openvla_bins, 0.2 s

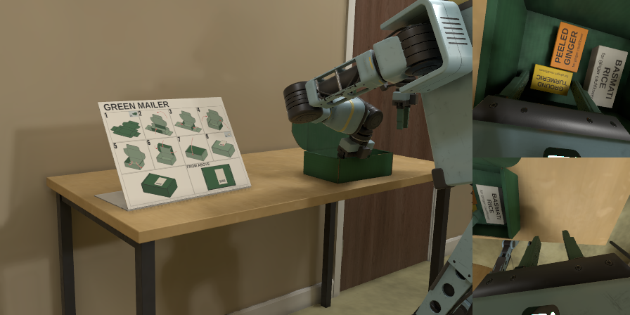R 594 -115 1869, -1 98 19, 59 -15 80, 44. L 364 47 1729, -23 86 47, 83 -8 55, 84. Base. Camera 379, 1 -98 -18

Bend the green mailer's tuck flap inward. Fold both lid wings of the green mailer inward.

120 119 133 136 96 136 108 128 102 123 128 128 128 195 128 128 128
